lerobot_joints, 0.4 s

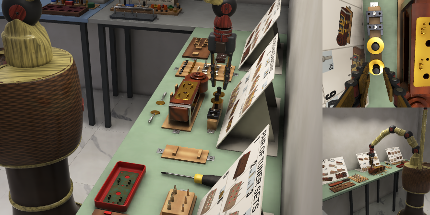R joints 9 33 29 71 0 47 106, 700 -100 119, 0 0 -100, -91 41 0, 28. Torso joints 264. Camera 243 -1487 779, 15 87 -47, 98 -17 0
{"j1.pos": 8.6, "j2.pos": 33.3, "j3.pos": 28.5, "j4.pos": 71.0, "j5.pos": 0.0, "j6.pos": 46.8, "j7.pos": 105.9, "grip.pos": 22, "t1.pos": 264.0}

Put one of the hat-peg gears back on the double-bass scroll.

{"j1.pos": 8.6, "j2.pos": 34.1, "j3.pos": 29.1, "j4.pos": 70.9, "j5.pos": 0.0, "j6.pos": 45.5, "j7.pos": 105.9, "grip.pos": 22, "t1.pos": 264.0}
